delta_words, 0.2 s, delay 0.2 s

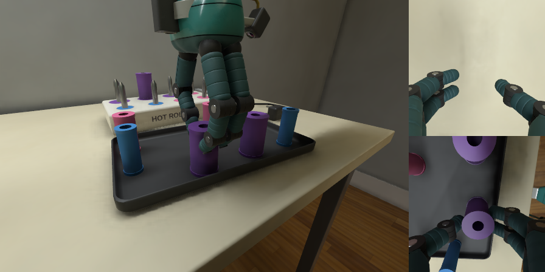R -1 80 197, 1 100 0, 55 -1 -84, 30, tips 0 -24 145, 12 23 146, -12 23 146. L -421 -10 62, 2 100 1, -54 0 84, 46, tips 0 32 146, 12 -31 147, -12 -31 147. Base. Head -33 24. Camera 940, 0 41 91, 100 0 0

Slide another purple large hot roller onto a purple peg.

R up 41 close 15t500507498i500495499m500493498 L open 1t500500500i500500500m500500500 B500500500
